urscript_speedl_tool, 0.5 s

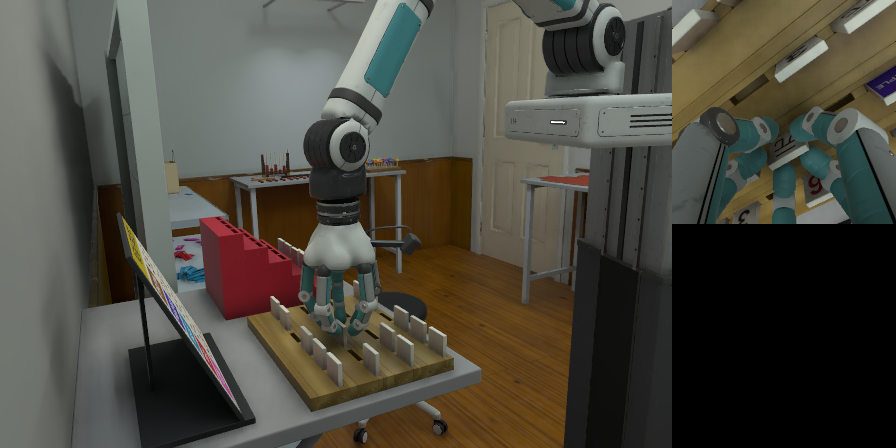R -1 293 674, 0 100 0, -91 0 -42, 26, tips 0 -20 147, 20 -7 147, 13 17 146, -13 18 146, -21 -7 146. Camera 324, -1 22 98, 100 3 0

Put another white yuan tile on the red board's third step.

speedl(in_tool([0.002, 0.001, 0.003, 0.00, 0.00, 0.00]), a=5)
rq_move(242)
set_thumb([0.000, 0.011, -0.004])
set_index([-0.013, 0.005, -0.006])
set_middle([-0.009, -0.012, -0.005])
set_ring([0.009, -0.013, -0.005])
set_little([0.016, 0.006, -0.005])
